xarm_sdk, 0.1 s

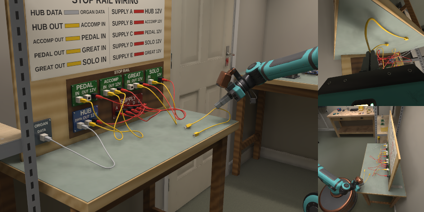R 386 -402 937, 77 -3 -64, 4 100 0, 2. Base. Camera 869 1135 1374, -13 -95 -27, -99 14 1
arm.set_servo_cartesian([385.7, -402.4, 937.5, 179.9, 50.2, 177.7])
arm.set_gripper_position(12)
base.move(0.0, 0.0, 0.0)

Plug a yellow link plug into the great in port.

arm.set_servo_cartesian([366.0, -420.4, 898.2, 180.0, 49.9, 177.7])
arm.set_gripper_position(0)
base.move(0.1, 0.0, 0.0)
